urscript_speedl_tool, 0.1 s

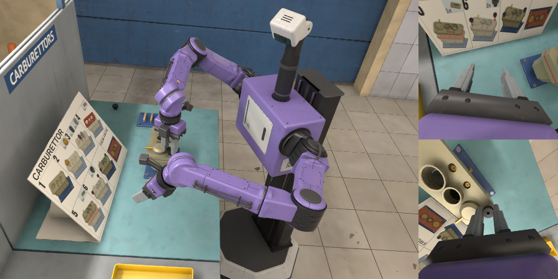R -69 784 888, 0 100 0, 88 0 -47, 24. L -135 815 717, -57 77 28, 44 0 90, 60. Base. Camera 929, 5 64 77, 100 -8 0

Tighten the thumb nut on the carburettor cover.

speedl(in_tool([0.000, 0.000, 0.000, -0.01, 0.01, -0.68]), a=5) # right
rq_move(148) # right
speedl(in_tool([0.000, 0.000, 0.000, 0.00, 0.00, 0.00]), a=5) # left
rq_move(92) # left
set_base([0.000, 0.000, 0.00])
